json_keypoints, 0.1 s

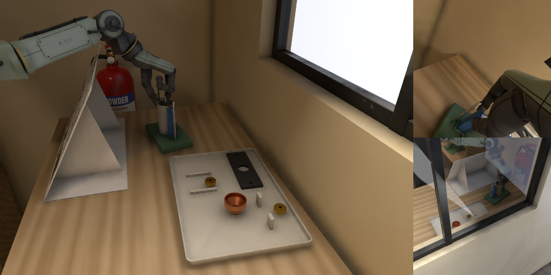R 674 280 921, 4 -6 -100, 99 16 3, 3, tips 21 40 149, 21 69 150, 8 54 76, -13 51 68. Camera 590 -630 1289, 21 85 -49, 97 -24 0
{"arm": {"points": [669.7, 287.0, 1040.4, 663.1, 278.1, 920.4, 685.6, 281.7, 921.0], "thumb": [20.6, 39.9, 148.6], "index": [21.5, 69.2, 150.3], "middle": [8.2, 54.3, 76.0], "ring": [-13.4, 51.5, 67.5]}}

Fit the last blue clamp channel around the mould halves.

{"arm": {"points": [669.9, 287.3, 1038.0, 664.6, 278.7, 918.0, 684.3, 281.9, 918.6], "thumb": [22.5, 52.4, 144.9], "index": [23.5, 57.0, 146.3], "middle": [8.2, 53.4, 76.6], "ring": [-13.3, 50.7, 68.1]}}
